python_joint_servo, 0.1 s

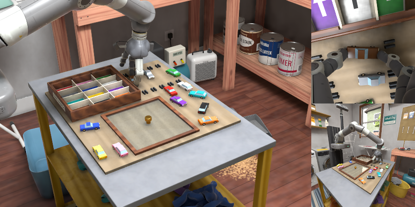R joints 4 65 31 67 -47 74 -69, 702 168 36, -16 6 -99, 27 96 1, 63, tips 0 -45 176, 30 113 166, 0 42 178, -30 113 167. Torso joints 771. Base. Camera -33 -1313 914, 42 74 -52, 86 -51 -4
arm.servo_j([0.074, 1.132, 0.548, 1.168, -0.818, 1.298, -1.198])
arm.gripper.move(0.063)
arm.move_thumb(0.000, -0.045, 0.176)
arm.move_index(0.030, 0.113, 0.166)
arm.move_middle(0.000, 0.042, 0.178)
arm.move_ring(-0.030, 0.113, 0.167)
torso.move(0.771)
base.move(0.000, 0.000, 0.000)

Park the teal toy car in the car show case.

arm.gripper.move(0.049)
arm.move_thumb(0.000, -0.041, 0.175)
arm.move_index(0.030, 0.107, 0.170)
arm.move_middle(0.000, 0.035, 0.177)
arm.move_ring(-0.030, 0.110, 0.169)
base.move(0.000, 0.000, -0.001)
